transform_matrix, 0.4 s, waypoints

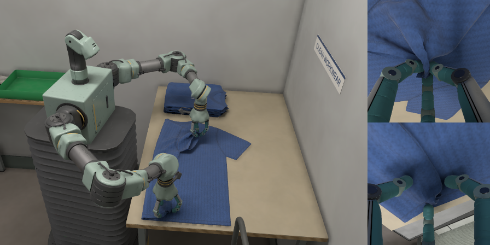R 437 -215 823, 0 0 -100, 63 -78 0, 54, tips 0 -35 146, 30 18 147, -31 17 146. L 478 254 864, 0 1 -100, -49 87 0, 4, tips 0 6 147, 10 -8 147, -8 -7 147. Base. Camera 680 -1142 1936, -16 80 -58, 97 22 4
right matrix: 0.775 0.632 0.000 0.437 0.632 -0.775 -0.002 -0.215 -0.001 0.002 -1.000 0.823; gripper: 0.054; thumb: 0.000 -0.035 0.146; index: 0.030 0.018 0.147; middle: -0.031 0.017 0.146
left matrix: -0.873 -0.487 0.002 0.478 -0.487 0.873 0.005 0.254 -0.004 0.004 -1.000 0.864; gripper: 0.004; thumb: 0.000 0.006 0.147; index: 0.010 -0.008 0.147; middle: -0.008 -0.007 0.147
base: 0.000 0.000 0.000

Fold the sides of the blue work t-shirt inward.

right matrix: 0.775 0.632 0.001 0.436 0.632 -0.775 -0.002 -0.215 -0.001 0.002 -1.000 0.820; gripper: 0.049; thumb: 0.000 -0.032 0.146; index: 0.027 0.016 0.147; middle: -0.028 0.016 0.146
left gripper: 0.033; thumb: 0.000 -0.023 0.127; index: -0.021 0.013 0.119; middle: 0.023 0.013 0.119
